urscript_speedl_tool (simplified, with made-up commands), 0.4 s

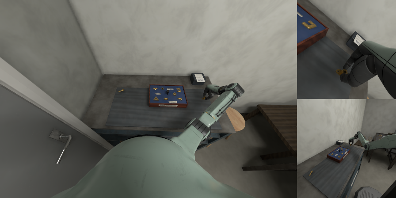R 486 660 526, 0 100 4, -1 -4 100, 6, tips 19 37 149, 21 70 150, 8 54 76, -13 50 68. Base. Camera 1544, 0 80 60, 100 0 0

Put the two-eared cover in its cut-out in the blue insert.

speedl(in_tool([0.160, 0.029, -0.130, -0.01, 0.01, 0.04]), a=5)
rq_move(255)
set_thumb([0.000, 0.000, 0.000])
set_index([0.000, 0.000, 0.000])
set_middle([0.000, 0.000, 0.000])
set_ring([0.000, 0.000, 0.000])
set_base([0.000, 0.000, 0.000])
